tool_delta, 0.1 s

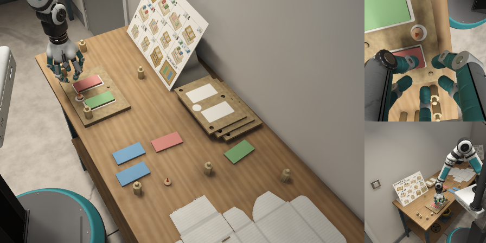R -374 880 937, 1 100 0, -83 1 56, 41, tips 0 -28 147, 27 -9 147, 17 23 146, -17 23 146, -28 -9 147. Base. Camera 984, 3 77 64, 100 -4 0

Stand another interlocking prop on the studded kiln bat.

R475555508500499470501i500500500m500500500r500500500l500500500 B500500500
